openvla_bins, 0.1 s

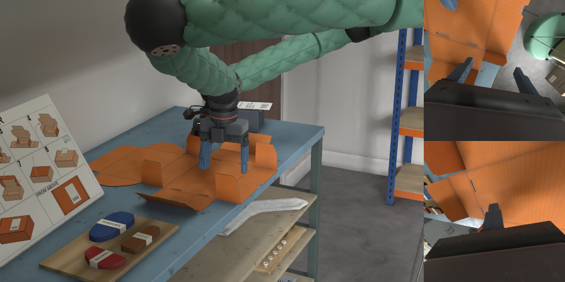R -24 65 1757, -17 98 -3, 45 10 89, 0. L 33 61 1621, 3 93 36, 92 11 -38, 90. Base. Camera 724, -2 -94 -35

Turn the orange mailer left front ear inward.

128 134 130 128 128 128 0 128 133 130 127 129 128 209 128 128 128
